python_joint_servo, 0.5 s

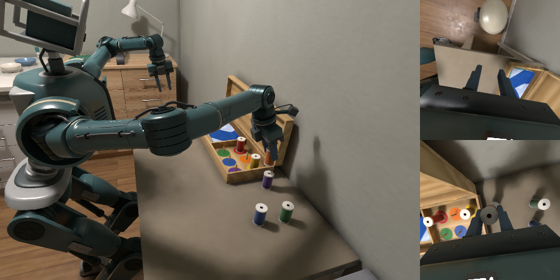R joints 110 38 -109 70 -84 73 -150, 634 -281 933, 34 -1 -94, 1 -100 1, 31. L joints 131 70 -110 121 104 -93 -41, 386 301 968, 17 0 -98, 98 0 17, 36. Torso joints 263. Base. Camera 230 -833 1354, 29 81 -51, 95 -30 5
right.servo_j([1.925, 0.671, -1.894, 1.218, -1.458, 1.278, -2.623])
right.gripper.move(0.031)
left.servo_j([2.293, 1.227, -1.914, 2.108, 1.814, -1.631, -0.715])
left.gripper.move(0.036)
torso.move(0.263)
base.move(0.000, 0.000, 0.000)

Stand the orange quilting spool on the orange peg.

right.servo_j([1.910, 0.500, -1.868, 1.224, -1.476, 1.289, -2.441])
right.gripper.move(0.025)
